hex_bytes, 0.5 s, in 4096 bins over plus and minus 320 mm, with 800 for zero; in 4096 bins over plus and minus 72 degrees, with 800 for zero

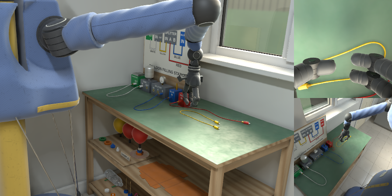R 245 501 1563, 0 100 0, -20 0 98, 22, tips 0 -23 159, 15 22 160, -15 22 160. Base. Camera 571, 1 29 96, 100 -4 0

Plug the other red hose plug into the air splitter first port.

5086A97CA7FF800A15DAF8008008008008008008008008008008007FF
